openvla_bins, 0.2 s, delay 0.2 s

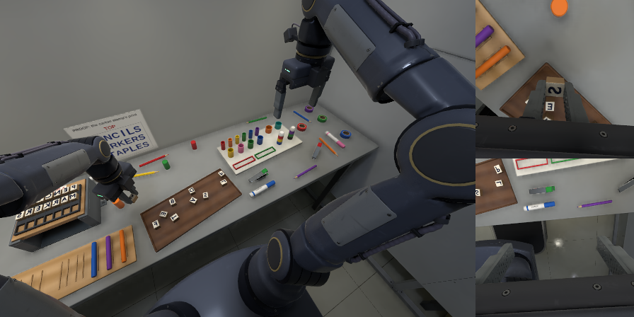R 156 -138 475, 0 65 76, 89 -35 30, 110. L -358 128 594, 0 65 76, 22 -74 63, 23. Base. Camera 648, 0 -65 -76

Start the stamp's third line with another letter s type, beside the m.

128 128 128 128 128 128 255 108 127 121 128 175 183 0 128 128 128
